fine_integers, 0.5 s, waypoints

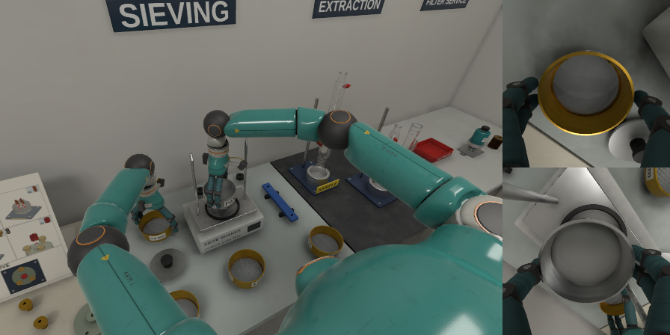R 578 21 146, -1 1 -100, -77 64 1, 97, tips 0 -58 146, 12 57 147, -12 57 147. L 639 222 36, 0 -1 -100, -72 -70 0, 115, tips 0 67 146, 12 -65 147, -12 -65 147. Base. Camera 12 249 729, 67 -40 -63, -49 -87 4
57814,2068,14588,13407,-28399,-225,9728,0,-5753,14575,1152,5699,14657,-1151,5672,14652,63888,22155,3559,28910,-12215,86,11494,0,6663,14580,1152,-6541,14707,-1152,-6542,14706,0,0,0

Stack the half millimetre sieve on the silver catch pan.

57047,2026,14359,13304,-28192,-82,8242,0,-4226,14642,1151,4441,14734,-1151,4431,14736,63863,22144,3578,28910,-12216,88,11529,0,6667,14537,1152,-6579,14697,-1151,-6579,14697,-19,-15,1
